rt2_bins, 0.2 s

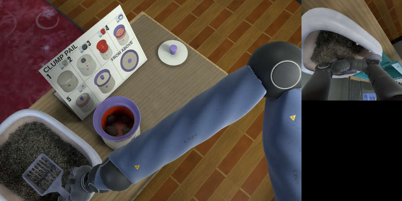R 706 116 181, 36 44 -82, -73 68 5, 0, tips 0 -2 164, 15 -26 119, -15 32 178. Base. Camera 444 -28 1173, 30 -26 -92, -65 -76 0

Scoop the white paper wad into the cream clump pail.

0 128 128 128 128 128 128 255 128 128 128 128 128 128 128 128 128 128 128 128
